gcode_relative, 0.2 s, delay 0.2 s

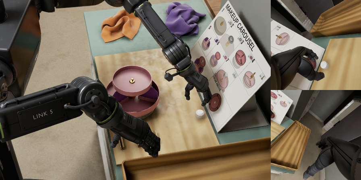R 463 -320 377, 0 0 -100, 100 0 0, 81, tips 13 -10 103, 18 89 104, 3 90 105, -11 90 102, -24 88 86. L 644 127 88, -2 0 -100, -95 32 2, 44, tips 13 -11 105, 20 -68 105, 5 -67 106, -8 -34 56, -18 -32 50. Base. Camera 517 -969 1205, -6 71 -70, 100 8 0

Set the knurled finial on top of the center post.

T2 G91 G1 X0.5 Y0.2 Z-1.9 A0.1 B0.2 C0.1 S44.0
